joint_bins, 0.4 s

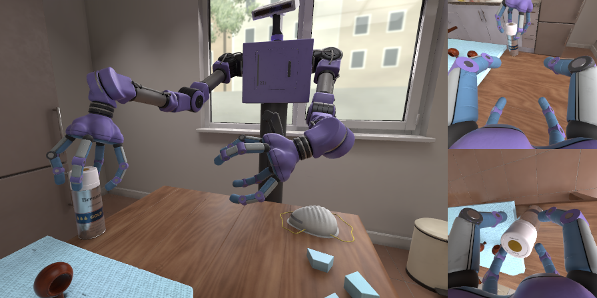R joints 52 18 45 38 -94 -103, 814 -495 152, 32 -9 -94, -43 87 -24, 94, tips 0 -57 179, 57 0 179, 0 57 179, -57 0 179. L joints 40 -11 48 -148 92 -159, 719 -119 170, 9 -92 -37, -68 -33 65, 124, tips 0 72 179, 72 0 179, 0 -72 179, -72 0 179. Camera 1252 -22 348, -96 -21 -20, -21 98 0

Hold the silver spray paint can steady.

127 127 119 122 141 122 100 128 136 126 118 128 125 128 118 125 138 128 125 128 128 128 128 128 128 162 128 128 128 128 128 128 128 128 128 128 128 128
